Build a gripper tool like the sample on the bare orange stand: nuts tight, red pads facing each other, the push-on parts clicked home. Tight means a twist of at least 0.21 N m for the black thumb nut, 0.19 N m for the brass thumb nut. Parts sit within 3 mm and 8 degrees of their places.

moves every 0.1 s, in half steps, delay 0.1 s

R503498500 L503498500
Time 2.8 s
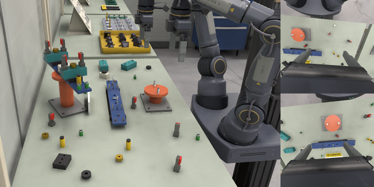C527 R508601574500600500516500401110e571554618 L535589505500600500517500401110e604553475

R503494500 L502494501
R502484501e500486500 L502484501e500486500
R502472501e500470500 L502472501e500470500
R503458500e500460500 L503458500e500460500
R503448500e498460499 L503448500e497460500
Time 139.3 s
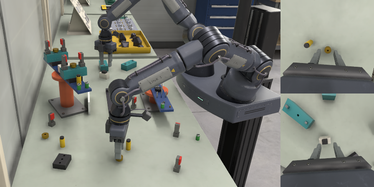C527 R458653632501600500588499452041e517540633 L489664460500600500490500400043e557569476

R497518500
R502506501
hold
hold
R503498500
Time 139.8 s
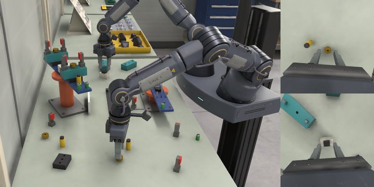C527 R458657632500600500588500453041e513543633 L489664460500600500490500400043e557569476

hold
R503506500
R500520500500502500500
R500524500
R499520502500502500500
R502512501
hold
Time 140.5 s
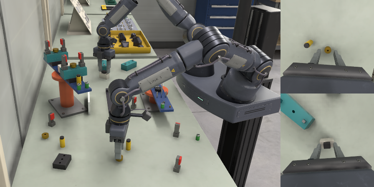C527 R457662632500600500588500452041e511546633 L489664460500600500490500400043e557569476

hold
R503498500500500500460
hold
hold
hold
hold
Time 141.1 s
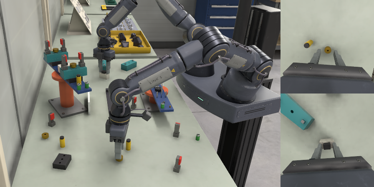C527 R457663632501600500588499452029e510546633 L489664460500600500490500400043e557569476

hold
hold
hold
R504470498502496501500
R506440495500492503500
R520422482499490502500
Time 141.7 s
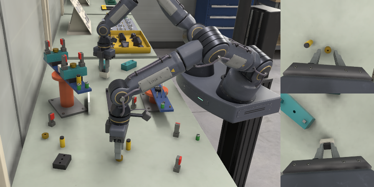C527 R457658632500600500589500454023e512545633 L489664460500600500490500400043e557569476

R535420468498486499500
R548424453501482498500
R558438443501480498500
R565452436500480500500
R569462434500480500500
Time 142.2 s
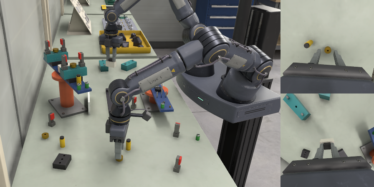C527 R469640620500600500595500468023e527532633 L489664460500600500490500400043e557569476

R573470429500480500500
R574476427498480499500
R573482429498482499500
R573486429500484500500
R573488429501484498500
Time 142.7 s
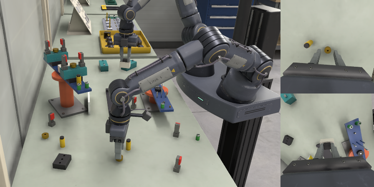C527 R488633601499600500599500485023e540525633 L489664460500600500490500400043e557569476

R574488427500484497500
R574490427498484499500
R574492427500482500500
R574494427500480500500
R574498427498478499500
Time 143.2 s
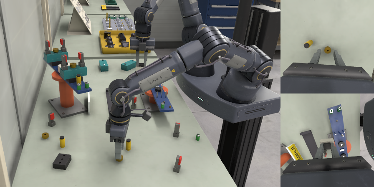C527 R508631582500600501600500502023e544523631 L489664460500600500490500400043e557569476

R570506432498482499500
R563514439498486499500
R545524458500488500500
R527528475500492500500
R514526490498496499500
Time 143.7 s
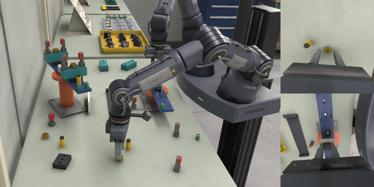C527 R524635566500600501599500516023e543522621 L489664460500600500490500400043e557569476

R506518499
R500510503
R499504502
R500502500
R502502501
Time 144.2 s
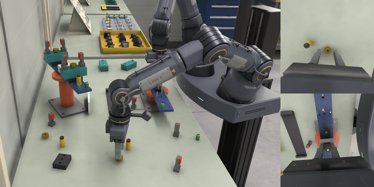C527 R525639565500600500599500517023e540523617 L489664460500600500490500400043e557569476

hold
hold
hold
hold
hold
R500498503
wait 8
R502502501
R502508501
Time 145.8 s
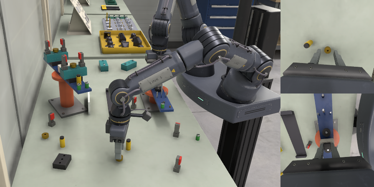C527 R525639566500600500599500517023e540523617 L489664460500600500490500400043e557569476

R503510502
R503508502
R502504501
hold
hold
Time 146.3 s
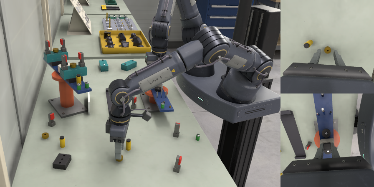C527 R525641566500600500599500517023e539524616 L489664460500600500490500400043e557569476

R502506501e501500488
R502514501
R502516501
R502522501
hold
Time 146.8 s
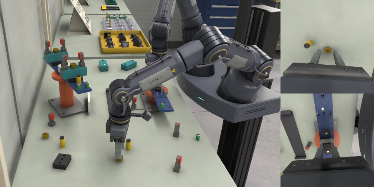C527 R525642566500600500599500517023e539524614 L489664460500600500490500400043e557569476

R502518501
R502508501
R502498501
R502494501
hold
hold
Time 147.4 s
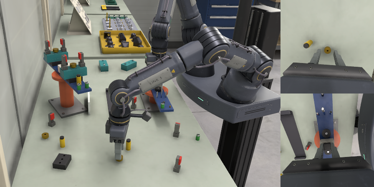C527 R525642566500600500599500517023e540524614 L489664460500600500490500400043e557569476

hold
hold
R502498501
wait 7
R502500501500500500510
R502500501500500500508
hold
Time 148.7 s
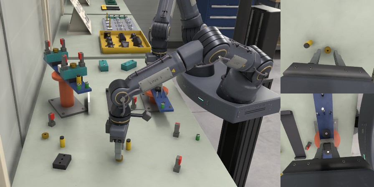C527 R525642566500600500599500517023e539524614 L489664460500600500490500400043e557569476

hold
R500492503
R494468505500504500500
R480450510500508500500
R452460522500514500500
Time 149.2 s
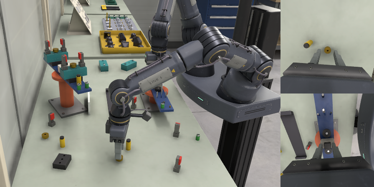C527 R524639566500600500599500516031e541523617 L489664460500600500490500400043e557569476

R426478535500520500500
R411496542500528500500
R411506542500532500531
R411514542500530500500
R407516544500528503500
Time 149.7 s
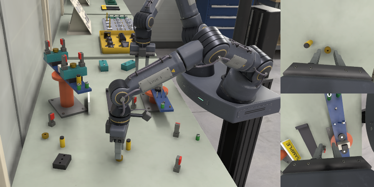C527 R504635574501600500600499495031e538524622 L489664460500600500490500400043e557569476

R407518544500526503500
R408520543500524500500
R409520541500522500500
R409518541500524503500
R408518543500524503500
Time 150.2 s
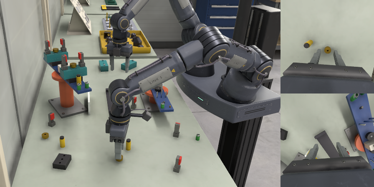C527 R478640586501600500596499471062e527531620 L489664460500600500490500400043e557569476

R411520542499522502500
R408520543500524500500
R409520541500524500500
R409522541500526503500
R412524541500528503500
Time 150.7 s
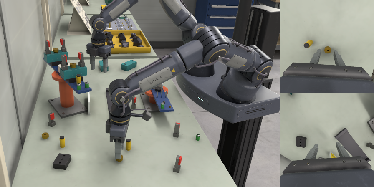C527 R452646597501600500587499450062e513542619 L489664460500600500490500400043e557569476

R412526541499530502500
R416530538500530500500
R423538536502524501500
R435542530500518503500
R456544520500512503500
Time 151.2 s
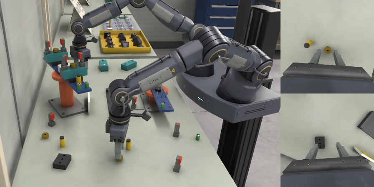C527 R429654607501600500571499429062e498561618 L489664460500600500490500400043e557569476

R479538509499508502500
R493526503
R500512500
hold
hold
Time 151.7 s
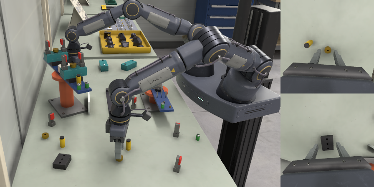C527 R422663610500600499566499425062e493572618 L489664460500600500490500400043e557568476

R502498501
hold
R503502500
R503514500
R503528500
R503528500
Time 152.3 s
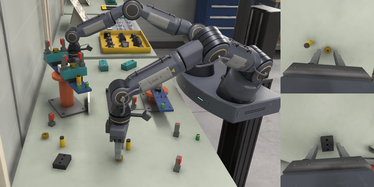C527 R422665610500600500566500425062e493573618 L489664460500600500490500400043e557569476

R503520500
R503508500
hold
R503498500500500500460
R503498500500500500460
R503498500500500500460
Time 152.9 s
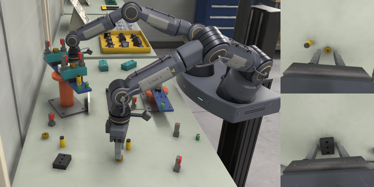C527 R422669610500600500566500425062e492576618 L489664460500600500490500400043e557569476

hold
R502498501502500501460
R502498501502500501490
R503498500500500500490
R503498500500500500490
hold
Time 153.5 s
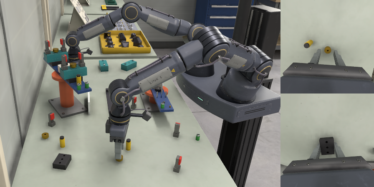C527 R422669610500600500566500425043e492576618 L489664460500600500490500400043e557569476

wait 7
R509468494500502500500
R518440488500504500500
R539424476500506500500
R561426463500506500500
R574436452500510500500
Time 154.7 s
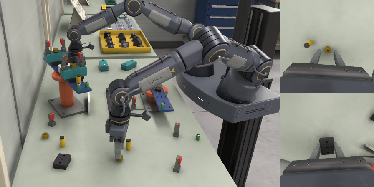C527 R426659607500600500564500423043e496566617 L489664460500600500490500400043e557569476

R580446449500514500500
R584452447501514498500
R587456447501514498500
R587462444498514499500
R588464442498514499500
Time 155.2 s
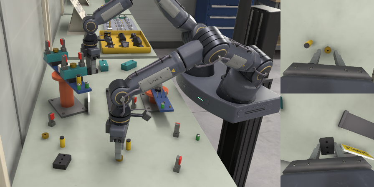C527 R447645593499600500554501416043e511544613 L489664460500600500490500400043e557569476

R589466443500512500500
R589468443501512498500
R589470443501512498500
R591470442500512500500e553468481
R589470443498510499500e552470483
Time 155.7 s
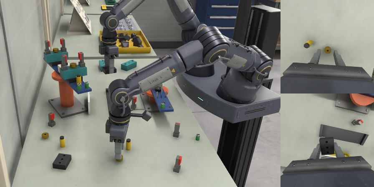C527 R471637578500600500543500410043e526531610 L489664460500600500490500400043e557569476

R588472445498510499500e548476488
R589472443500510500500e546480491
R589470443500512500500
R591470442500512500500
R589474443501512498500
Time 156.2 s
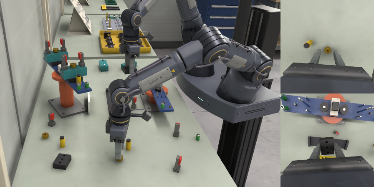C527 R496629562499600500534500406043e541524607 L489664460500600500490500400043e557569476

R591476442500512497500
R591480442498514499500
R587488447500514500500
R579498451500512500500
R561514463500510500500
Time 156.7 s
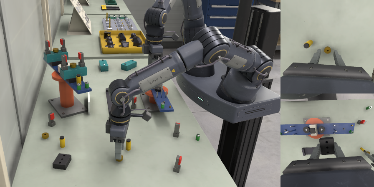C527 R519624547500600500522500402043e551521603 L489664460500600500490500400043e557569476

R538524478498506499500
R517524490
R506516499
R500510503
R500506503
